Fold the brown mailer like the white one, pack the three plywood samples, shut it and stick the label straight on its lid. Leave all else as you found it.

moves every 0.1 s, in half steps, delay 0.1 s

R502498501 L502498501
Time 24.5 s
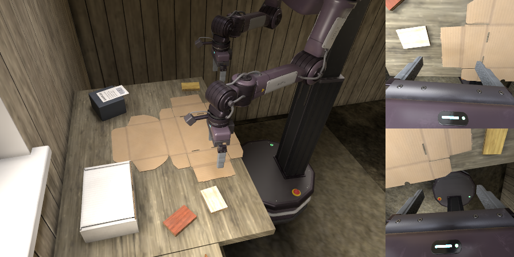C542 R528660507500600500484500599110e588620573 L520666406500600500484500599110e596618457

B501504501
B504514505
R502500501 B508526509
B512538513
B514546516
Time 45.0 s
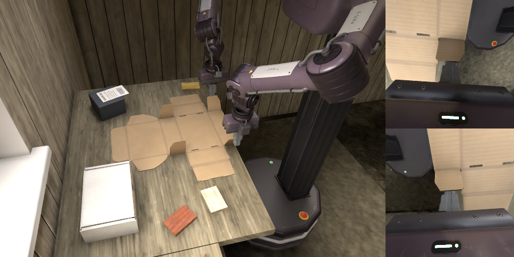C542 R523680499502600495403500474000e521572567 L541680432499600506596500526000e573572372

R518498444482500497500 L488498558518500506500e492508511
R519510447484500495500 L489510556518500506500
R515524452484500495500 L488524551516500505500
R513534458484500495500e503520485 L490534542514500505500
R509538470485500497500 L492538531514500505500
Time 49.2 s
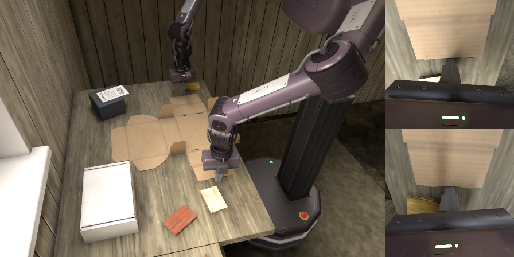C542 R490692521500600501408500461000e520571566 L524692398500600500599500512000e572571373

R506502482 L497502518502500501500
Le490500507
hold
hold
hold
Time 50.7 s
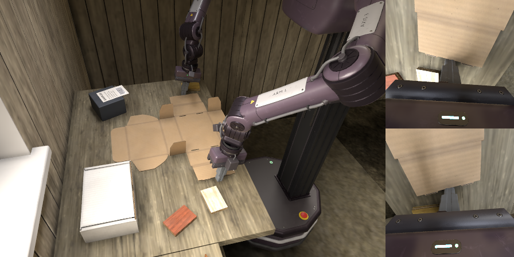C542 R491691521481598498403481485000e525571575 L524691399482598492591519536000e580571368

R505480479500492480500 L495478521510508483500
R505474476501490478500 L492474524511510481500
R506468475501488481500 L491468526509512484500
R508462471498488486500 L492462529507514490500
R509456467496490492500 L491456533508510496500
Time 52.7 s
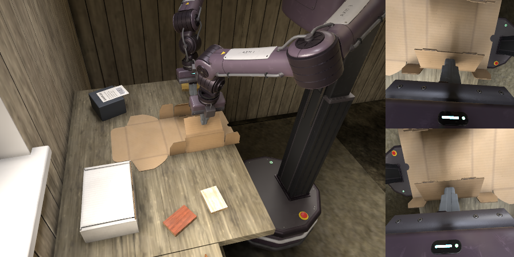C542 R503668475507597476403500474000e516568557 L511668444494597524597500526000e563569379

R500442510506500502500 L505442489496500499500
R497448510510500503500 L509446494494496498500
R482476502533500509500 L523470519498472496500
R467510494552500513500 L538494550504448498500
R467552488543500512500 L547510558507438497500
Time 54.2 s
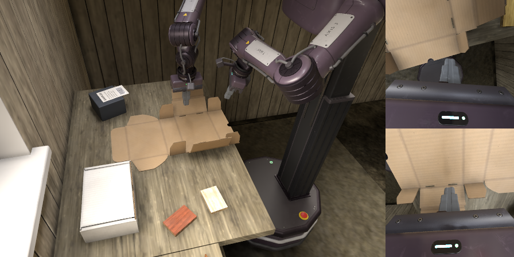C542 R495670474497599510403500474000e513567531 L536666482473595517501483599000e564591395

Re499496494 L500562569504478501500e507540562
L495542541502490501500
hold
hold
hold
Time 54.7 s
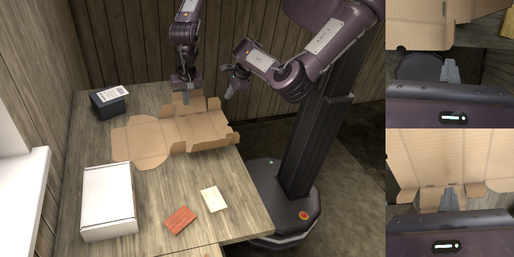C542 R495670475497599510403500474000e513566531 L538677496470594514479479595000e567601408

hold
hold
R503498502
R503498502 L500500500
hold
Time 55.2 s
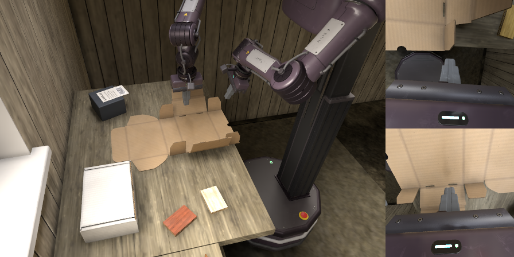C542 R495670475497599510403500474000e513566531 L538677495470594515480478595000e567600407

hold
hold
R503512500500500500540 L502504501
R503524500500498500540 L502510501
R504530501500498500540 L500512500
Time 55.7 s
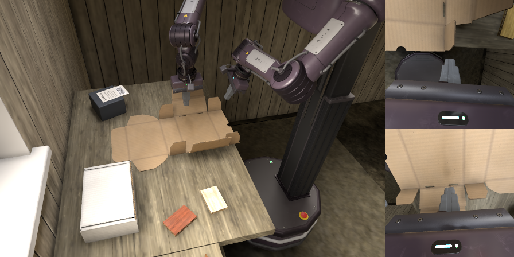C542 R495672475498599510403500474000e513567530 L538678495470594515480478596000e567600407

R502530501499500502540 L500512500
R503530500500500500540 L501512498
R503528500500500500540 L500512500
R503528500500500500540 L500512500
R502528501499500502540 L500512500
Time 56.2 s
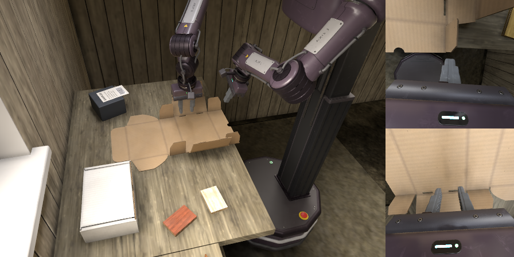C542 R495680475498599510404500474041e515572528 L537681495470594515480478596000e567600408

R501528498499500502527 L501512498
R501528498 L500510500
R503530500 L500510500
R502528501 L498512499
R503528500 L497508498
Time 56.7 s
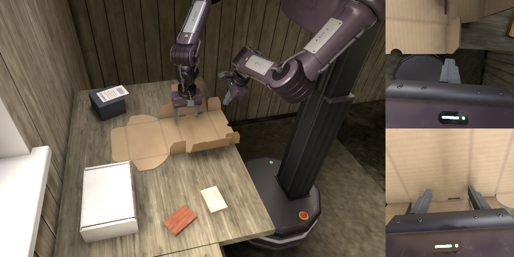C542 R495689475497599510404500474075e518576525 L537685495470594515480478596000e567600408

R503528500 L495502496
R503516500 L494498498
R502516501 L492500497
L488500496
L487500493
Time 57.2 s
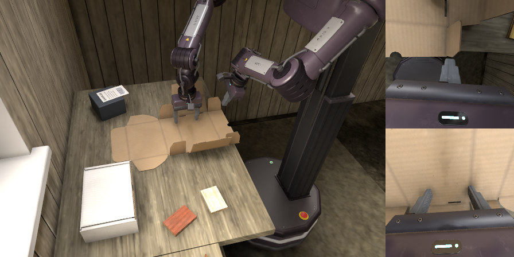C542 R495691475497599510404500474075e519578523 L535685495469594515480478596000e566600408

L491494496493498500500e492500514
L489488495484496501500
L484484495476494502500
L480484493472490504500e513526557
L474480491473490507500e523528556
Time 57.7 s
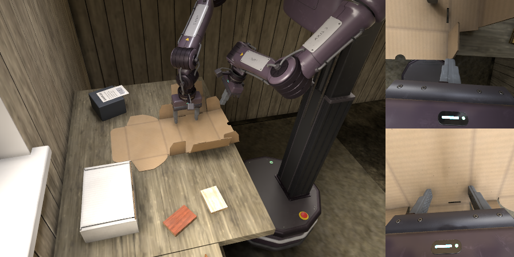C542 R495691474497600510404500474075e519579523 L533683494469595502477490597000e566601414

L472480487473490510500e525526550
L467482484478492514500e513514534
L464486481484494515500
L459490478489496519500
L456496478493498517500
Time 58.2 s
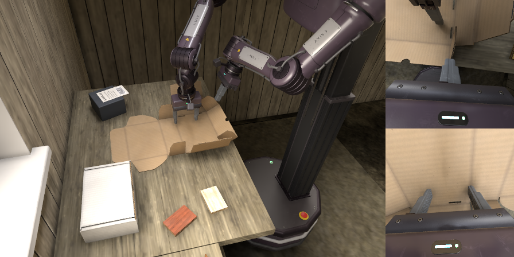C542 R495691474497600509404500473075e519579522 L526678492460590483471505596000e570607425

L458500480497500500500
L460504481502500484500
L466508483504498478500
L470510483503498482500
L476514485503500490500
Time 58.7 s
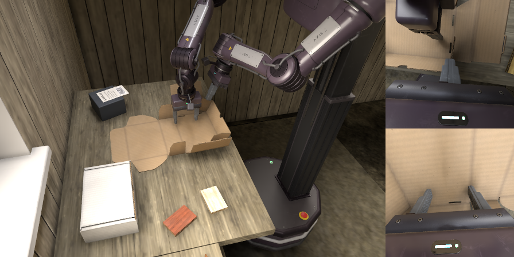C542 R495691474497600509404500473075e519579522 L517675490465592484471506596000e568605425

L481516486501500496500
L488518489
L494518491
L499518492
hold
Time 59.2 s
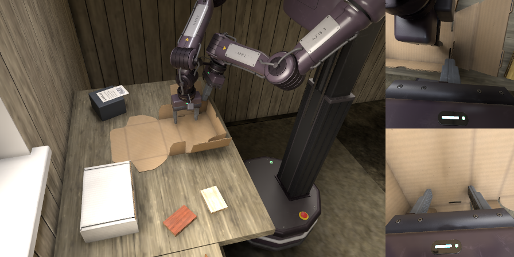C542 R495691474497600510404500473075e519578523 L513675489468593485472506596000e566604426

hold
hold
L497518490500498497500
L493518490
L494518491
L497518493
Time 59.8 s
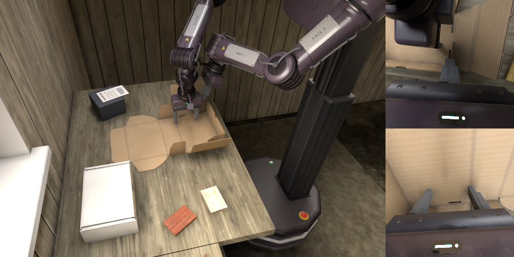C542 R495691474497600509404500473075e519578523 L512675488468594485471506595000e566603426

hold
hold
R490494497500498500500
R471472489
R452464485
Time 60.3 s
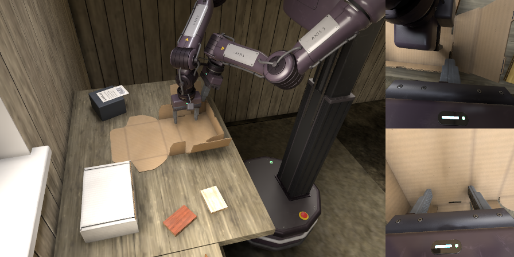C542 R494691474497600510404500473075e519578522 L511676488468594485471506595000e566603426

R444470489496502499500
R439482493488506496500
R437488501484508495500
R454494526487506498500
R473498547
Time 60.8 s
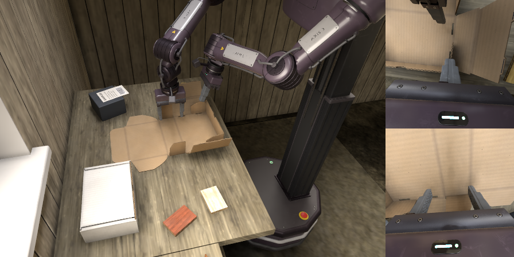C542 R479684472500600502403500476075e519575518 L511676488468594485471506596000e566603426

R490500537
R504500515e496494509
R515500503
R519498504
R520496507
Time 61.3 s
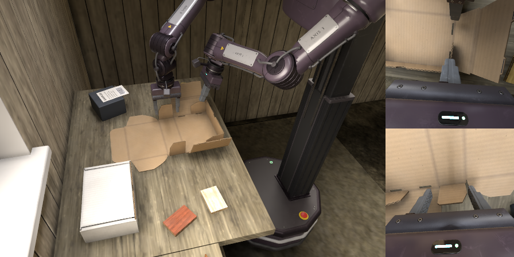C542 R476684479500600500403500477075e516574526 L511676488468594485471506595000e566603426

R523492509 L504516495497498500500
R526490509 L504516495499500509500
R529490508 L504516495499502519500
R531490508 L502516494500504524500
R536488509502498494500 L502516494502504528500
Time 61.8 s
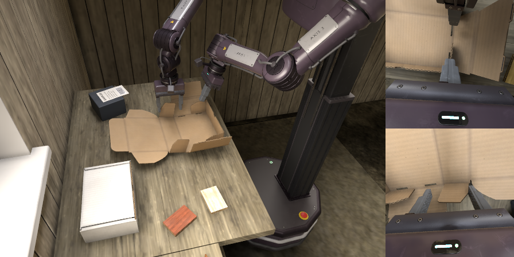C542 R479681479498600499403497477076e515571533 L511675488461591484471504596000e565602424

R542488510502496494500 L502516494504506528500
R545490513502494494500 L501516496507510525500
R546494511502494494500 L501518496509512521500
R546500511 L501518496509512519500
R545504513502496494500 L501518496508512516500e461450499
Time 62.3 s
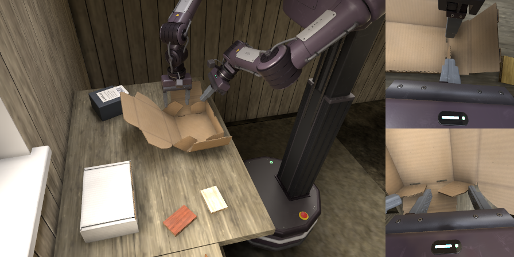C542 R486676481497600499403497474076e514569541 L511675488439579492478492597000e557593415

R541508512 L501518496509512511500
R533512512 L506518499506510505500
R530512509
R527514510
R523516509
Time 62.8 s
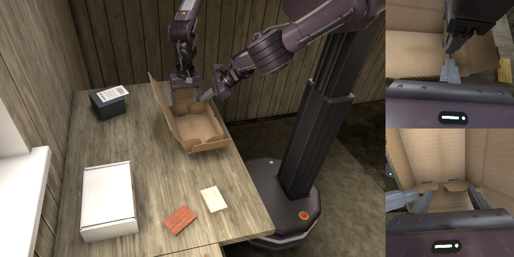C542 R494675483497600499404497473075e514569545 L510675487429571502486484598000e550583414

R517514507
hold
R505512504
hold
R505512504504498495488 L510514503499502494540
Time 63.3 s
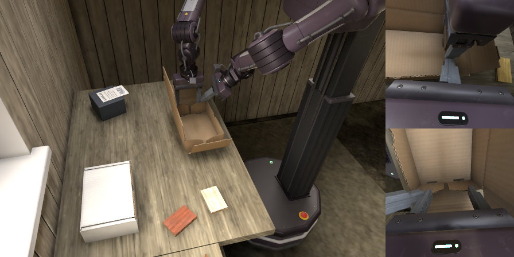C542 R497676484498600499404498473075e514570546 L510675487429571502486484598000e550583414

L528500506502504494540
R506514505501500496500 L546484508505506496540
R509516504 L551470508506504499540
R509516504 L558464498506504499540
L566470464507502490540
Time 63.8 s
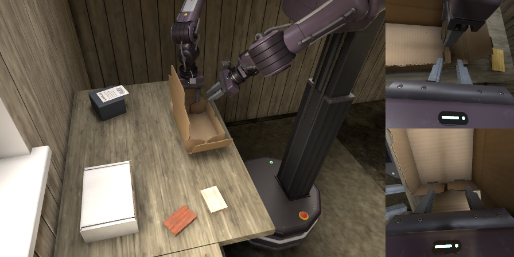C542 R497676484499600499404499472063e514570546 L520671489431572506489481598035e551582411

L569478429507502480534
L562486404509500474500
L553492395508500471500e574474373
L544498391506500472500e590474380
L536500388503498472500e583460399
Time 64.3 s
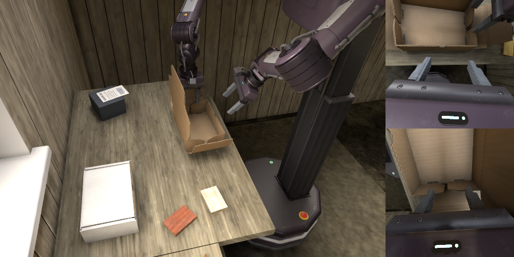C542 R497677484499600499404499472063e514570546 L536666466448584512486477596076e561576385

L532500387500496473500e573450420
L530500386497496473500e570448434
L530500386496496472500e566450446
L530502383494496474500e562452459
L524504384494496474500
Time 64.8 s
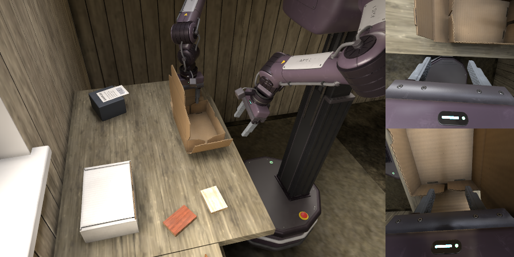C542 R497677484499600499404499472063e514570546 L544666435470595510478483596076e582563364

L517504384493498473500
L496502389490498473500
L474504402489498475500e475482507
L451506435489498477500e439490520
L430504464493500483500e423502531
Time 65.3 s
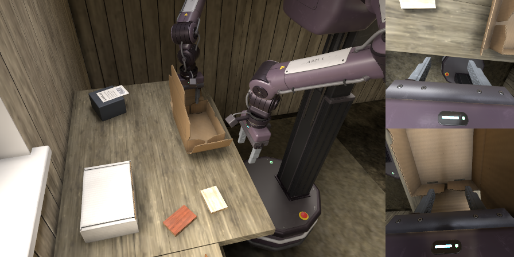C542 R497677484499600500404499473063e514570546 L544667405494600503473496596076e590554358

Re500502490 L411502483497500490500e423504535
L407498489
L440498494
L480500500
L499500502
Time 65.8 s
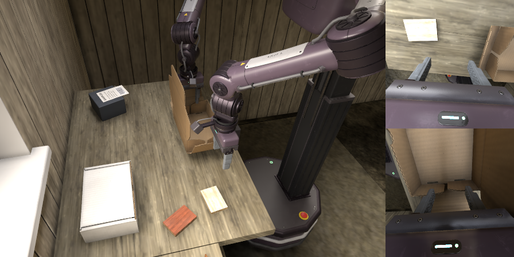C542 R497677484499600499404499473063e514569546 L524667401500600501472499596076e574555366

hold
L499498504
L497496525
L494492545497498500500
L490486552
